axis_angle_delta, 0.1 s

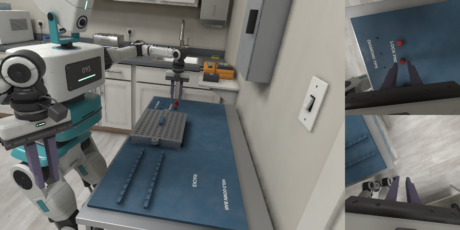R 330 -400 159, 0 0 -100, -36 -93 0, 22. L 384 456 73, 0 0 -100, 98 18 0, 32. Base. Camera 711 -708 533, -25 87 -42, 95 31 7

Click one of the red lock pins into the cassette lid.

right position: 0.0 0.0 0.0
base: 0.0 0.0 0.0
